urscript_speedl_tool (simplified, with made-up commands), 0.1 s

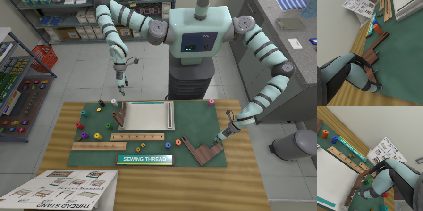R -218 645 456, 0 100 0, -17 0 -98, 34, tips 12 7 104, 12 71 105, 5 37 62. L 307 851 232, 0 100 0, 78 0 63, 34, tips 13 -8 105, 13 -71 106, 5 -37 62. Base. Camera 913, -5 88 48, 100 5 0

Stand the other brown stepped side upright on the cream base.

right: speedl(in_tool([-0.004, 0.002, 0.002, 0.00, 0.00, 0.00]), a=5)
right: rq_move(148)
right: set_thumb([0.000, 0.000, 0.000])
right: set_index([0.000, 0.000, 0.000])
right: set_middle([0.000, 0.000, 0.000])
left: speedl(in_tool([0.106, -0.212, 0.001, -0.02, 0.02, 0.11]), a=5)
left: rq_move(150)
left: set_thumb([0.000, 0.000, 0.000])
left: set_index([0.000, 0.000, 0.000])
left: set_middle([0.000, 0.000, 0.000])
set_base([0.000, 0.000, 0.00])
